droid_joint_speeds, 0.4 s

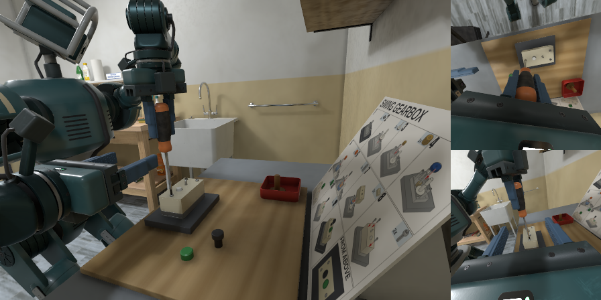R joints 68 87 -78 104 1 63 -100, 410 -263 1052, 17 99 0, 99 -17 0, 76. L joints 118 -15 -93 56 119 -97 38, 415 -145 1079, -2 2 -100, 56 83 0, 29. Torso joints 336. Base. Camera 641 -580 1159, -20 94 -26, 98 20 -6

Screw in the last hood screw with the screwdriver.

[0.00, 0.00, 0.00, 0.00, 0.00, 0.00, 0.00, 0.31, -0.11, -0.02, 0.17, -0.03, -0.23, -0.12, -2.12, 0.99, 0.000, 0.000, 0.000, 0.000]
